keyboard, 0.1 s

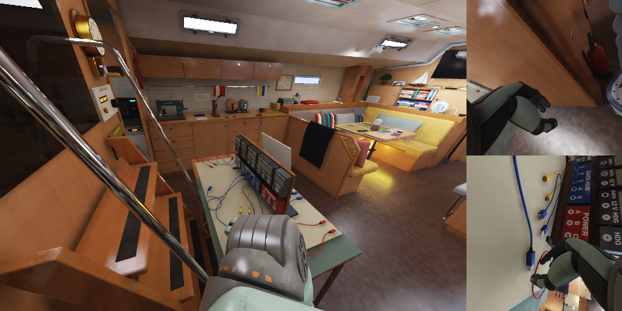R 162 639 426, 64 74 -20, 31 0 95, 13, tips 13 21 104, 13 57 105, 5 36 62. L -211 903 -387, 0 100 1, 91 0 -42, 22, tips 12 -22 104, 18 -57 105, 4 -57 105. Base. Head -75 27. Camera 1511, 1 47 88, 100 -3 0

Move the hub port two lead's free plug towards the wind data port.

R> a1 f1 w1 x1
